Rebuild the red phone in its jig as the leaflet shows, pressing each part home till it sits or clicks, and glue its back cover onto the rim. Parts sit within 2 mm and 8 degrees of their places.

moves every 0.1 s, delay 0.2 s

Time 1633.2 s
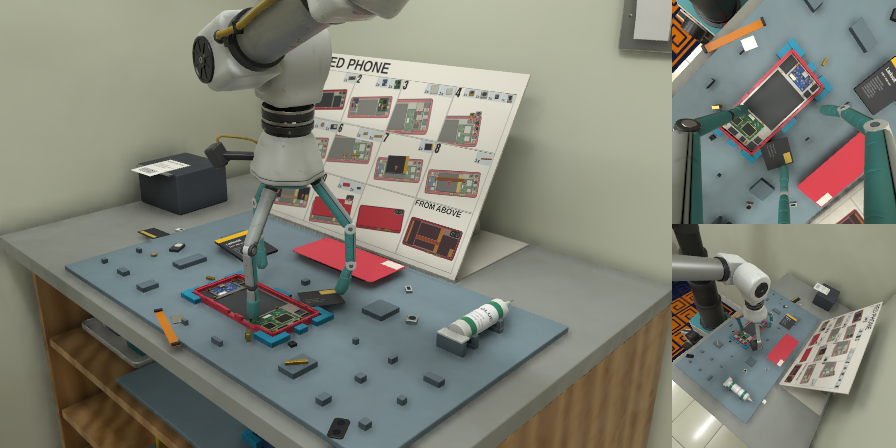C520 R487595447495599509548495588124t500432700i559534700m441534699e514486359

Rt500500501
hold
hold
hold
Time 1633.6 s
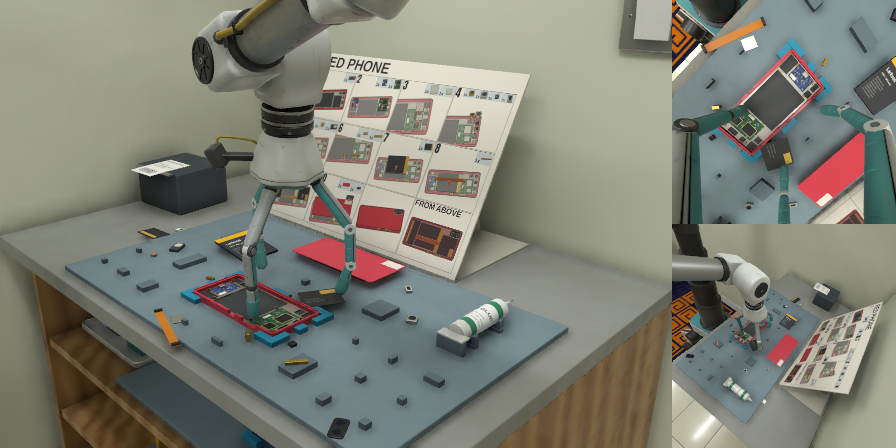C520 R487595447495599509548495588124t500432699i559534700m441534699e514486359

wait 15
R498506498
R499502498503502498500
R500497497503505498500
R500496497
Rt500500499
Rt500500499
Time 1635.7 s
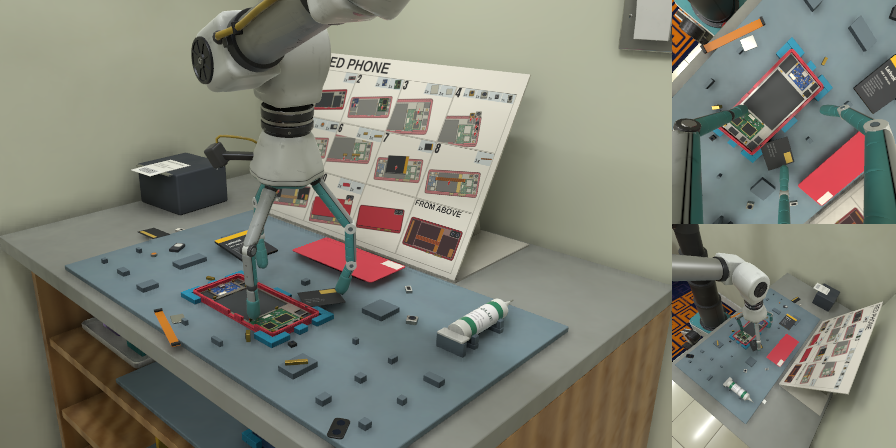C520 R487595446496599509549494587124t500432700i559534700m441534699e514486358

R498501500
R498505500e500499505
R498509500
R498509500500498500500
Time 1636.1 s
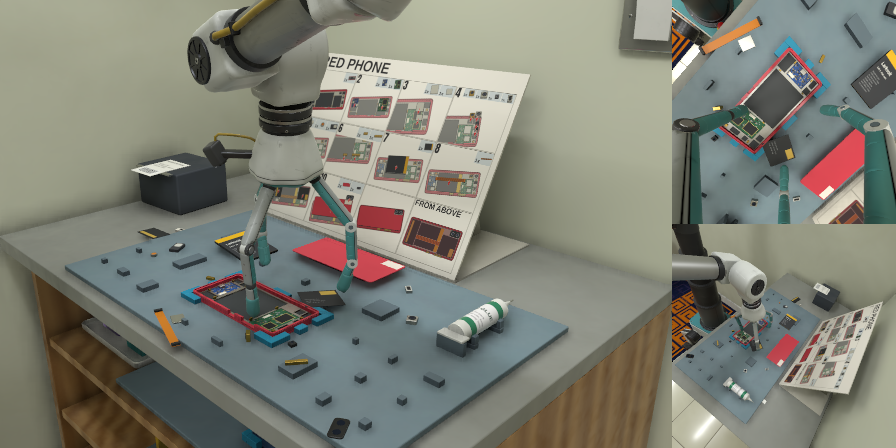C520 R487594446497599511552492585124t500432699i559534700m441534699e514486357

R497509501500495500500
hold
Rt500501501
hold
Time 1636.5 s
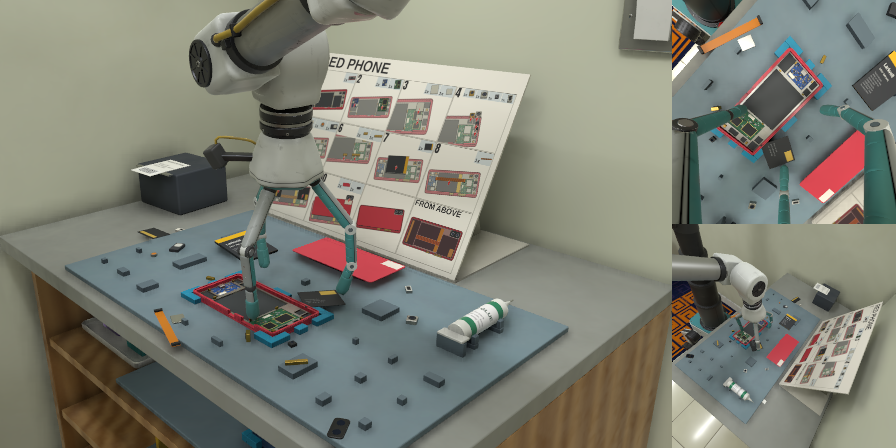C520 R487595446496599510550493586124t500431699i559534700m441534699e515485358

R498507498
Rt500501502
Rt500501502
hold
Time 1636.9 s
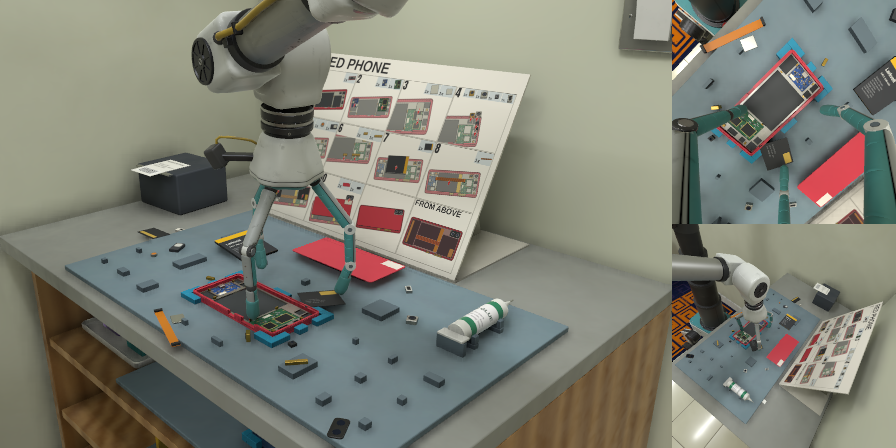C520 R486595447495599509548494588124t500431699i559534700m441534699e515485359

Rt500501501
hold
hold
hold
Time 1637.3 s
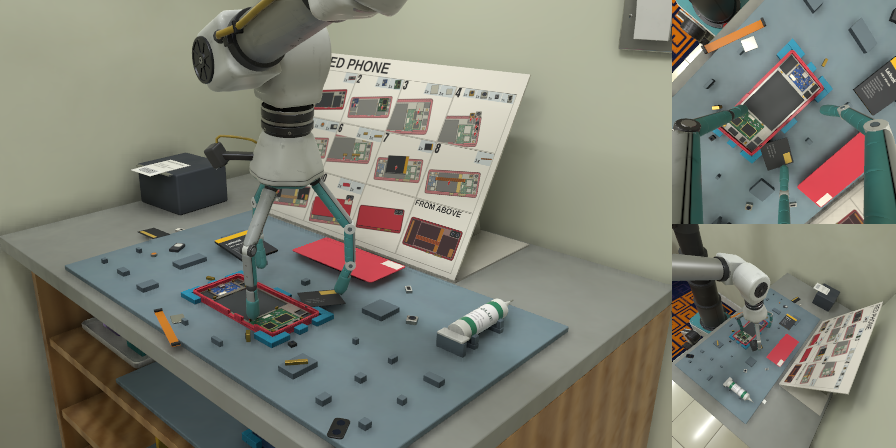C520 R486595447495599509548495588124t500431700i559534700m441534699e515485359

Rt500501500
hold
hold
hold
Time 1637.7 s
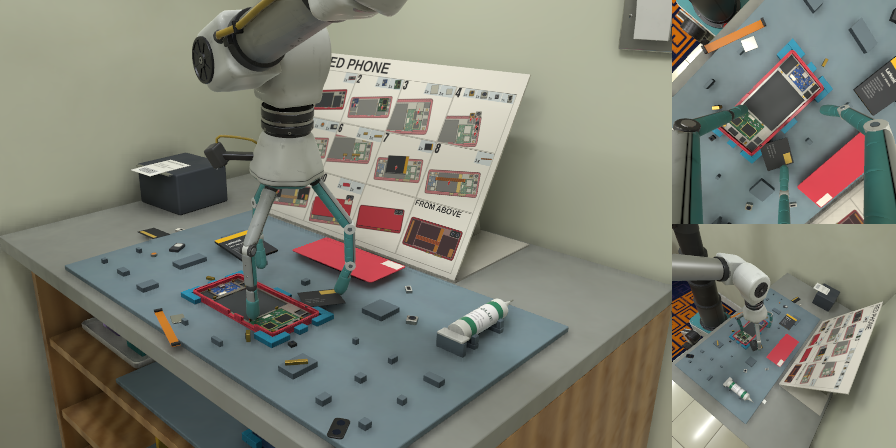C520 R486595447495599509548495588124t500432700i559534700m441534699e515485359

hold
hold
hold
hold
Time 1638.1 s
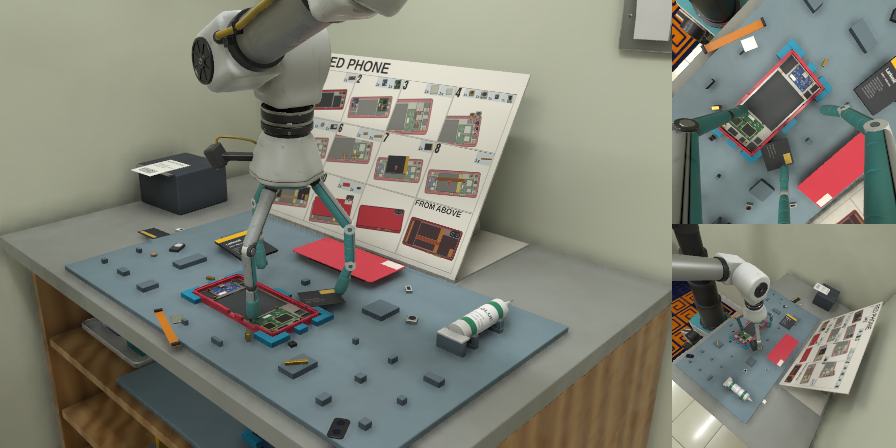C520 R486595447495599509548495588124t500431699i559534700m441534699e515485359

Rt500502501
hold
Rm499500500
hold
Rm499499500
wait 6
Rt500502502
hold
hold
Rm500501500
hold
Rt500501500
hold
hold
hold
hold
hold
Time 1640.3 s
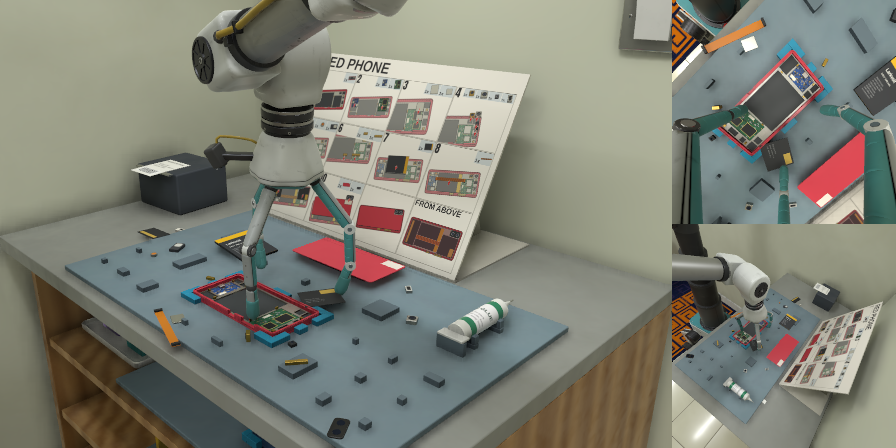C520 R486595447495599509548495588124t500432700i559534700m441534699e515485359

R499507498
R500502498503503498500
R500497497503505497500
R500496497
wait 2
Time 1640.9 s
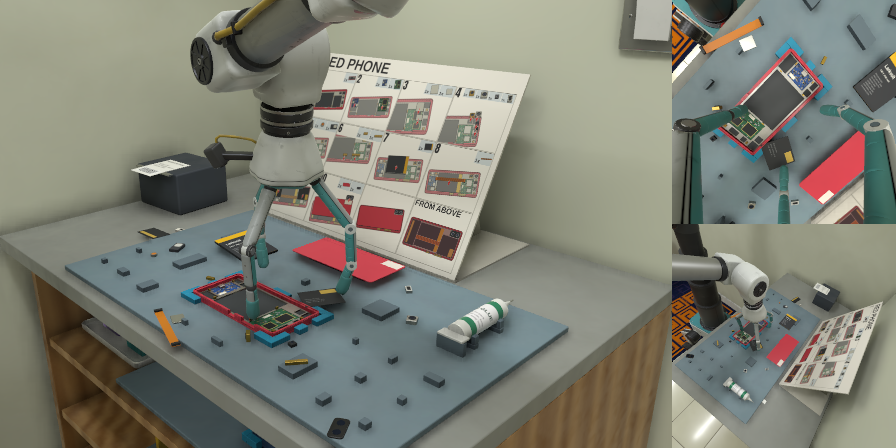C520 R487595446496599510550493586124t500432700i559534700m441534699e515485358

R499501500t500499499
R499505500500500500500
R499509500
R497509501500498501500
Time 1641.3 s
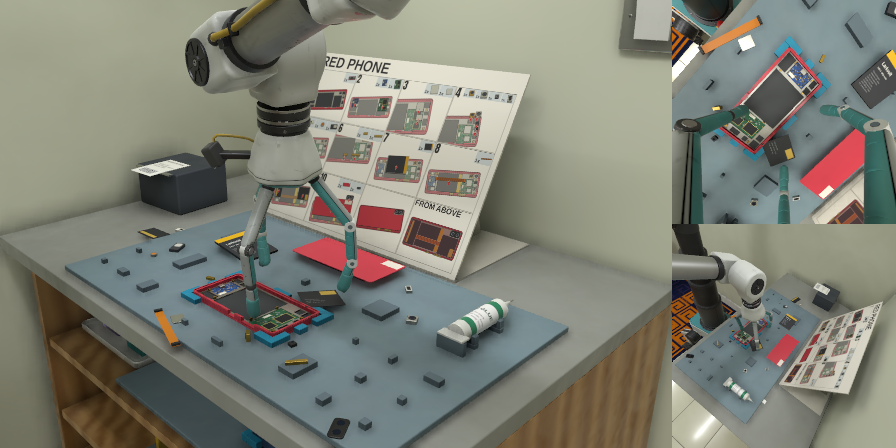C520 R487594446498599512551491585123t500432700i559534700m441534699e515485357

R496509501500496501500
R496508501500496500500
R497508500501497499500t500500501
R497507499
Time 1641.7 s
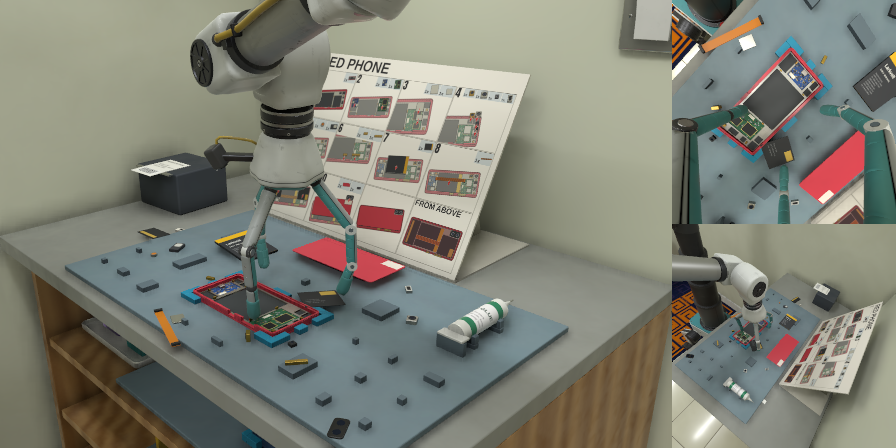C520 R487595446496599510549493587124t500432699i559534700m441534699e514486358

hold
Rt500500502
hold
hold
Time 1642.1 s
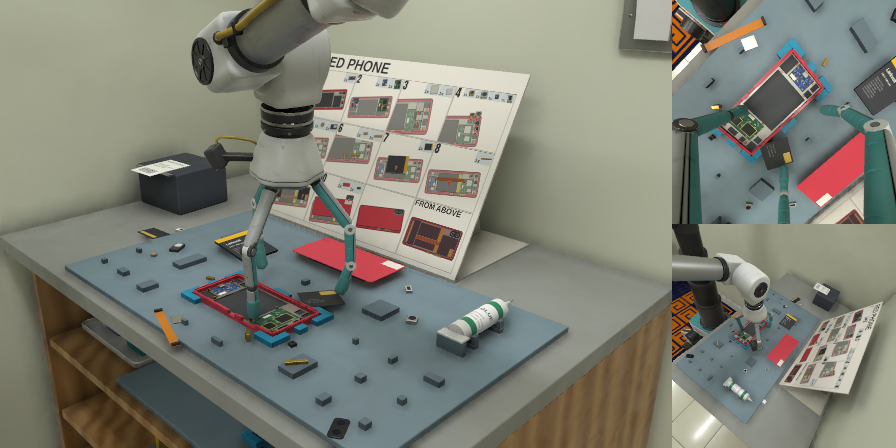C520 R487595447495599509547494588124t500432699i559534700m441534699e514485359

hold
hold
hold
Rt500499500
hold
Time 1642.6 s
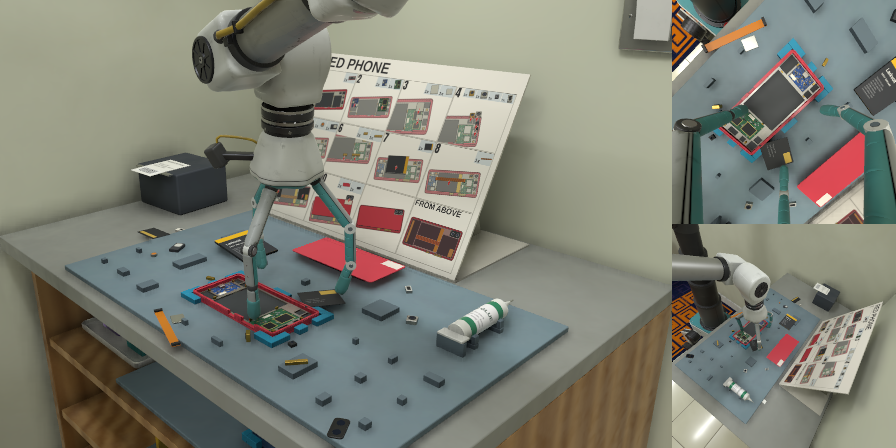C520 R487595447495599509547495588124t500432700i559534700m441534699e514485359

hold
hold
hold
hold
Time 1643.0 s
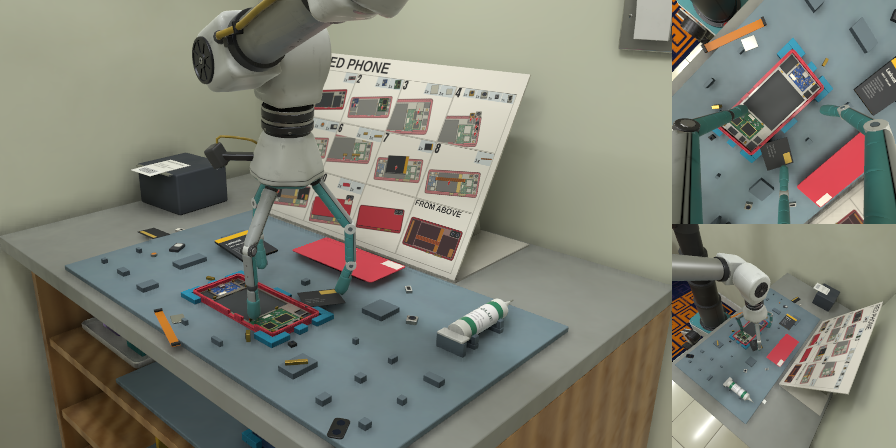C520 R487595447495599509547495588124t500432700i559534700m441534699e514485359

hold
hold
hold
hold
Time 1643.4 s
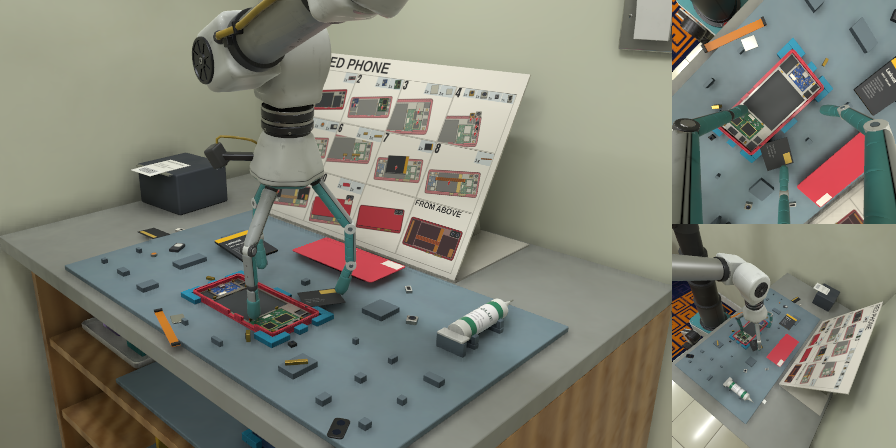C520 R487595447495599509547495588124t500432700i559534700m441534699e514485359

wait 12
Rt500499501
hold
hold
hold
R498507498t500498500
R499502497503503498500
R500497497503505498500
R500496497503505498500
Rt500499500
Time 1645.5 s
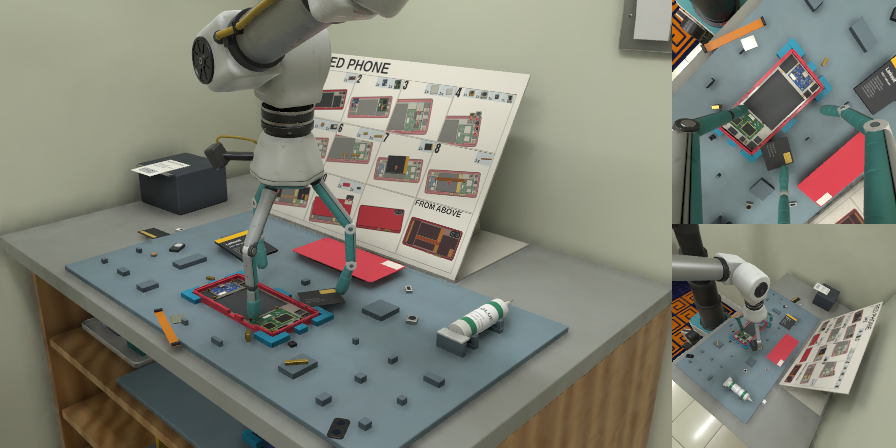C520 R487595447495599509548494587124t500432700i559534700m441534699e514485359

Rt500501500
R498501500
R498505500
R498509500500500500500
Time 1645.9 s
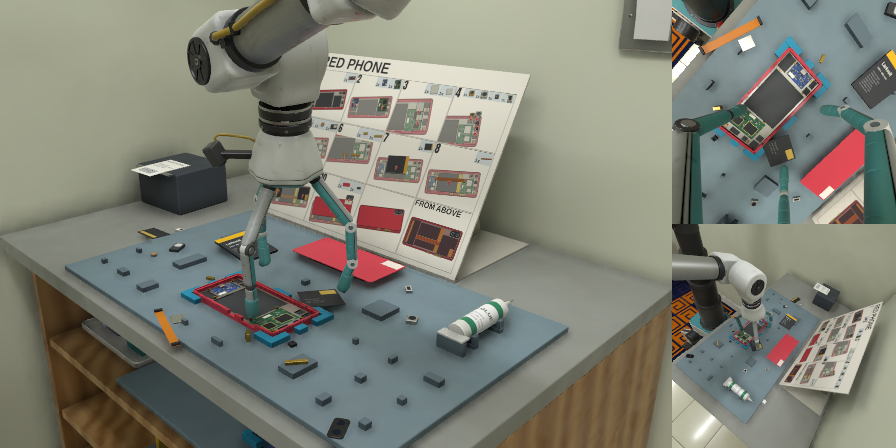C520 R487594446497599511551492585125t500431700i559534700m441534699e515485357

R498509500499498500500
R497509501500496500500t500501500
R497509501500496500500
R497508500501497499500
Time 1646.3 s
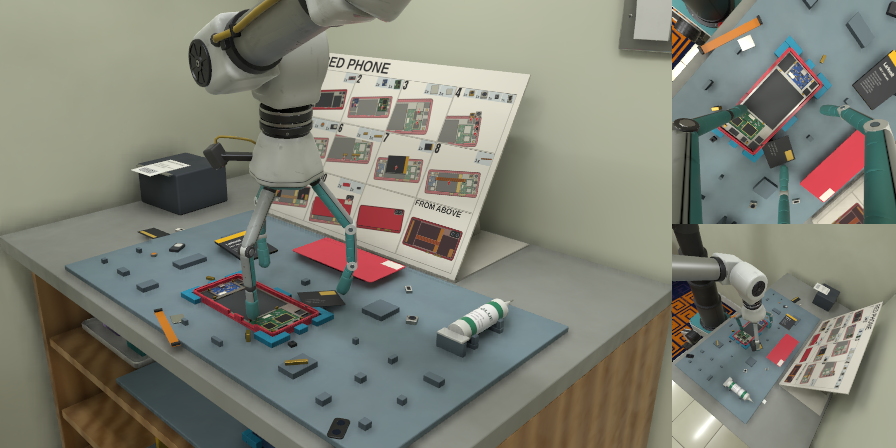C520 R487595446496599510551493586124t500431699i559534700m441534699e514486358

hold
Rt500502501
hold
hold
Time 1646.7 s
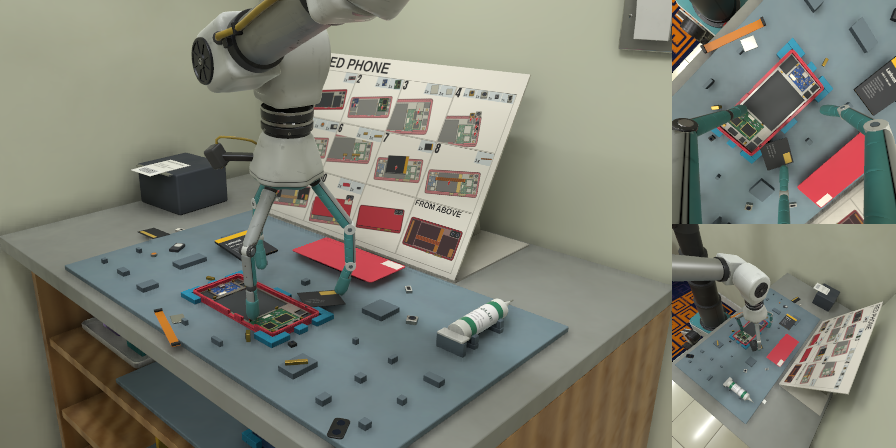C520 R486595447495599509548495588124t500431699i559534700m441534699e514486359

hold
hold
hold
Rt500502502
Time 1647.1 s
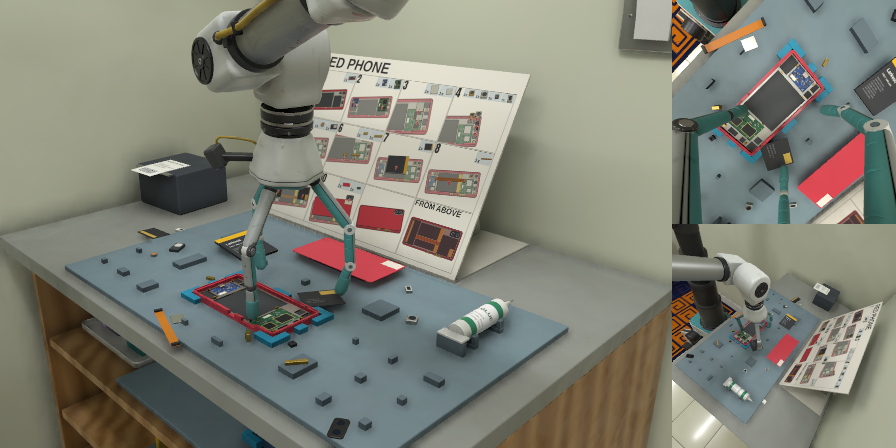C520 R486595447495600509548495588124t500431699i559534700m441534699e514486359

hold
hold
hold
hold
hold
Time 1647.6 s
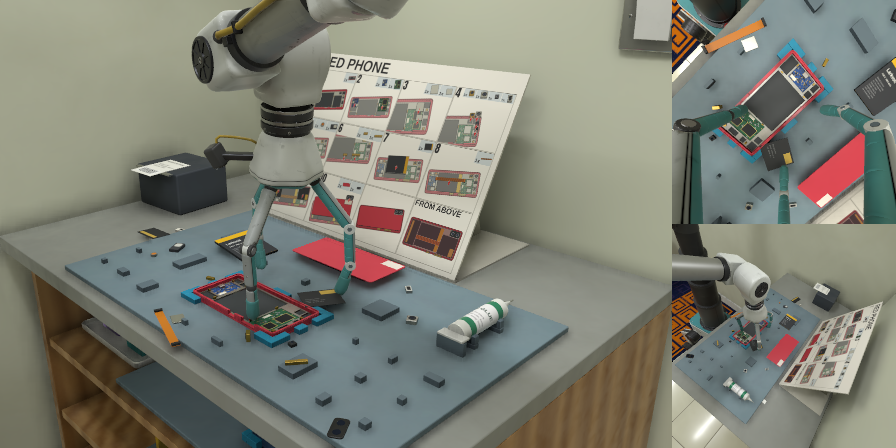C520 R486595447495600508548495588124t500431700i559534700m441534699e514486360

hold
hold
Rt500502500
hold
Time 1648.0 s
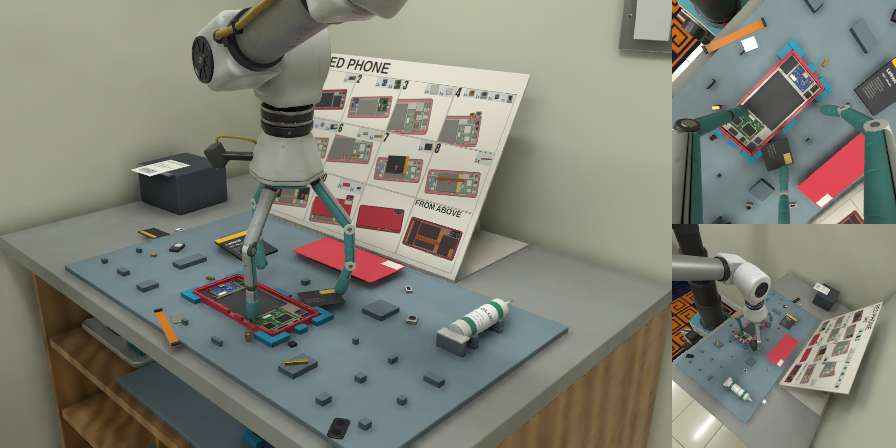C520 R486595447495600508548495588124t500431700i559534700m441534699e514486360

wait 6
Rm501499500
hold
Rt500503501
hold
hold
hold
Rt500503502
hold
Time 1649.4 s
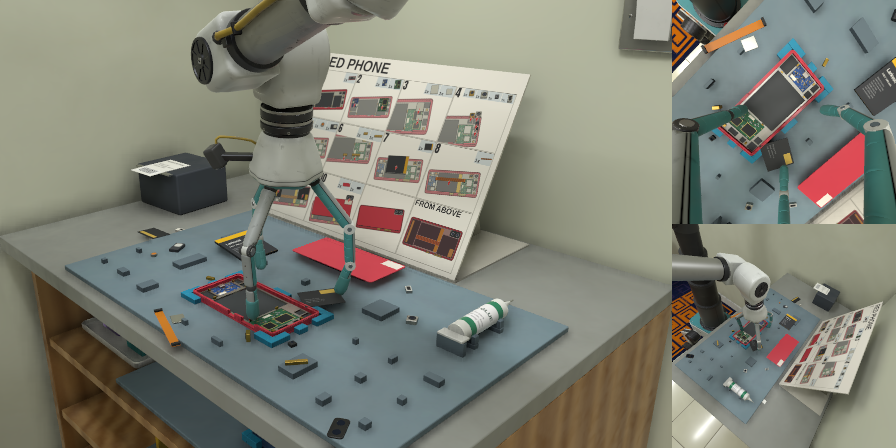C520 R486595447495600508548495588124t500431700i559534700m441534699e514486359

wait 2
Rm499500500
hold
Rt500503500
R499507499
R500502498503503498500
R501497497504505498500
R501496497t500502501
R500496498503503498500
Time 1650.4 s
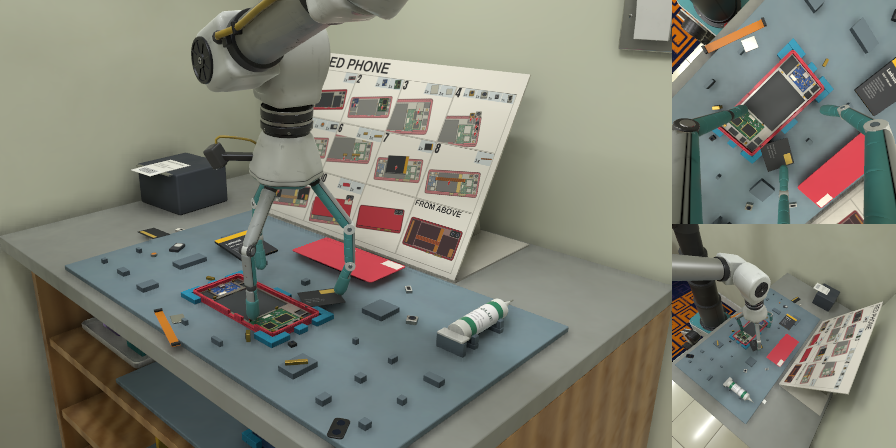C520 R486595446495600508548495588123t500432699i559534700m441534699e514486359

Rt500499500
R498500500t500498499
R498505500500500500500
R498509500e500501507
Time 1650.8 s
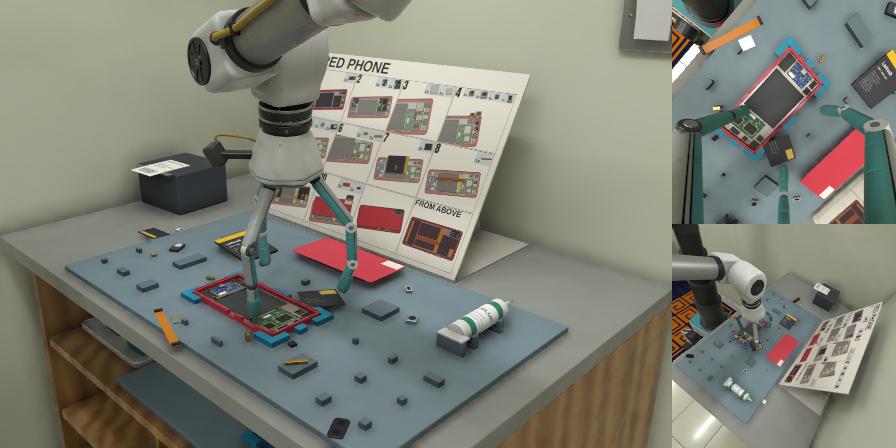C520 R487594446497599511552492585122t500434700i559534700m441534699e514486356

R497510500499497501500
R497509501500495500500
hold
R497508500t500500501
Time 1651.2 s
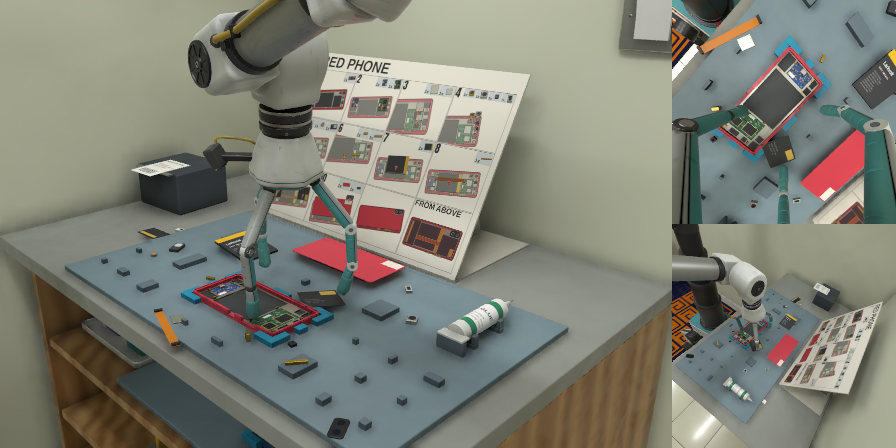C520 R487595446497599511551492586123t500432699i559534700m441534699e515486358

hold
hold
R498507498
hold
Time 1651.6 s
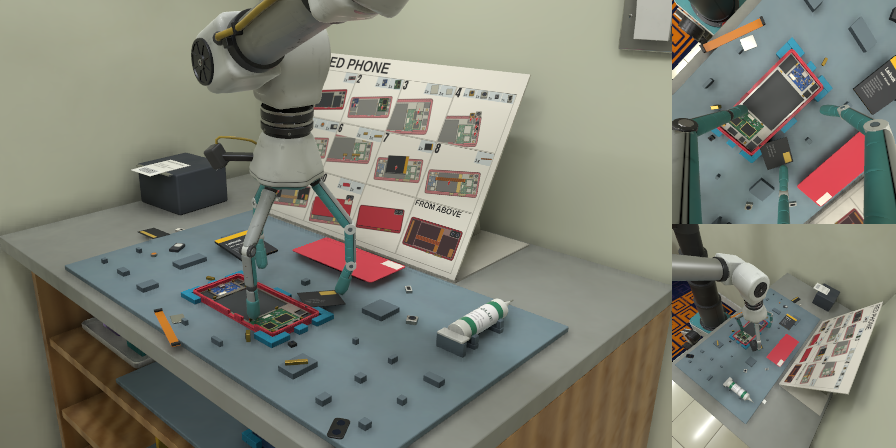C520 R487595447495599509548494588124t500431699i559534700m441534699e515485359

R498507498t500500502
hold
hold
hold
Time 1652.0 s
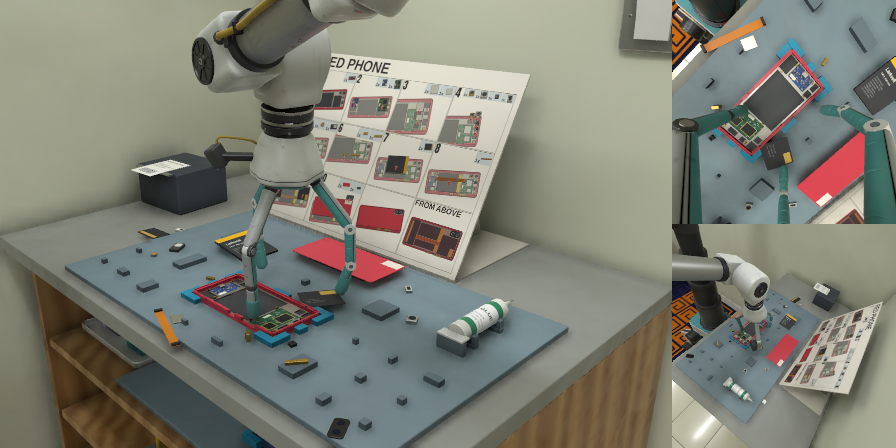C520 R487595447495599509548494588124t500432699i559534700m441534699e515485359

hold
hold
hold
Rt500499500
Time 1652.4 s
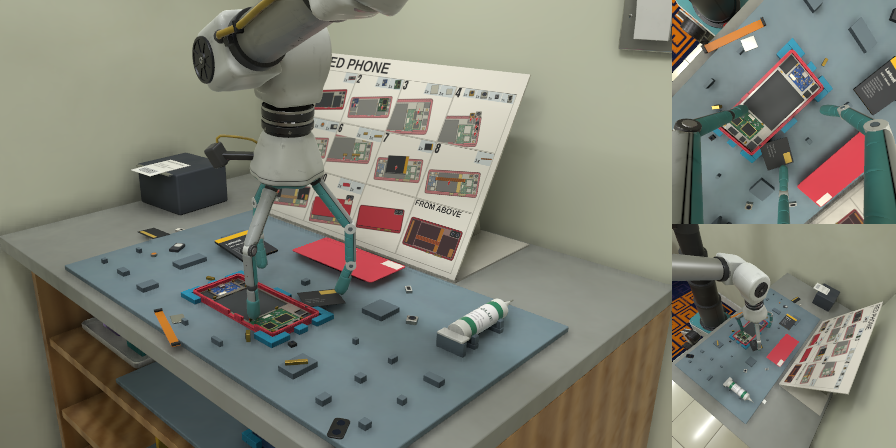C520 R487595447495599509548495588124t500432700i559534700m441534699e515485359

hold
hold
hold
hold
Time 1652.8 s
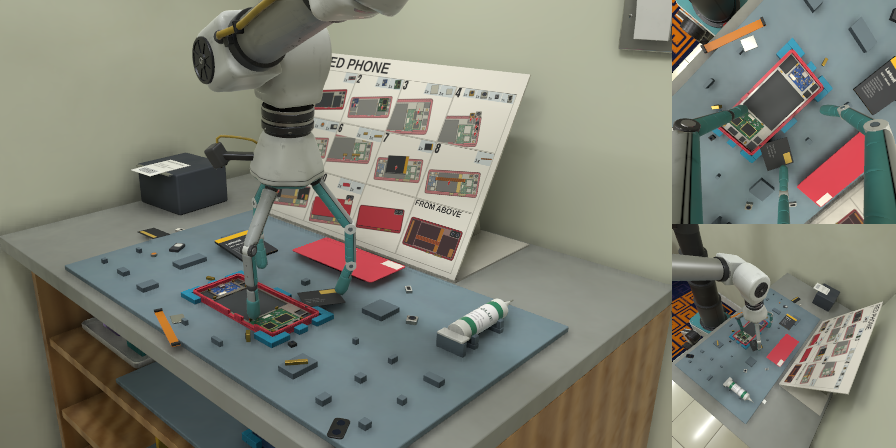C520 R487595447495599509548495588124t500432700i559534700m441534699e515485359

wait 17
R498507498
R499502497503503498500t500499500
R500497497503505498500
R500496497t500499500
hold
